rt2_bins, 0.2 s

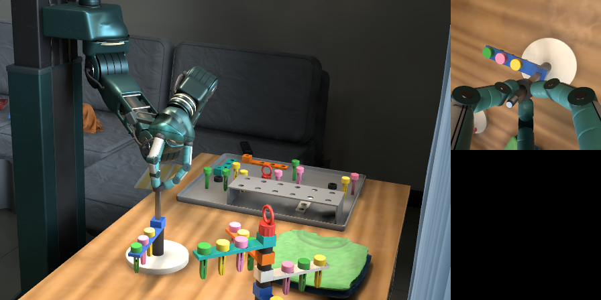R 446 -444 186, -6 -37 -93, 18 91 -38, 14, tips 0 -18 152, 13 7 151, -12 7 151. Base. Camera 965 -1640 702, -28 90 -32, 95 31 5

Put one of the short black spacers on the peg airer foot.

0 128 127 105 128 128 128 255 128 129 128 127 127 128 129 127 127 128 128 128
